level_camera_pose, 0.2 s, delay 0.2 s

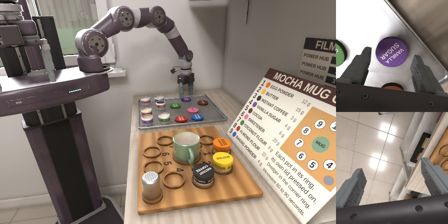R -327 106 441, 0 100 0, 80 0 61, 94. L 89 394 1117, 0 100 0, 73 0 69, 68. Base. Camera 436, -2 41 91, 100 5 0
R418527360500600500580500561094 L522599529500600500573500569068 B500500500

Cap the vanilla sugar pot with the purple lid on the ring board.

L522605529500600500573500568068
